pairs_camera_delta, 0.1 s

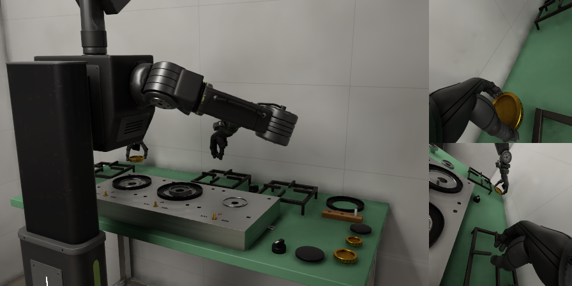R 14 47 1442, 1 97 23, -53 -19 83, 15, tips 12 26 105, 20 53 105, 5 53 105, -8 34 55, -18 33 50. L -347 63 1772, 1 97 23, -87 12 -49, 65, tips 13 2 105, 20 -75 105, 5 -76 105, -8 -34 50, -18 -34 45. Base. Camera 521, -1 -97 -22

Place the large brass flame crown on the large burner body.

R: position x=+0 y=+0 z=+0 grip=+1 thumb thumb_x=+0 thumb_y=+0 thumb_z=+0 index index_x=+0 index_y=+0 index_z=+0 middle middle_x=+0 middle_y=+0 middle_z=+0 little little_x=+0 little_y=+0 little_z=+0 | L: position x=+28 y=-19 z=-61 rotation rx=+0.0 ry=+2.4 rz=+0.5 grip=-15 thumb thumb_x=+0 thumb_y=-24 thumb_z=+1 index index_x=-1 index_y=+13 index_z=+0 middle middle_x=+0 middle_y=+13 middle_z=-1 ring ring_x=+0 ring_y=+0 ring_z=-1 little little_x=+0 little_y=+0 little_z=-1 | base forward=+0 left=+0 turn_left=+0.0
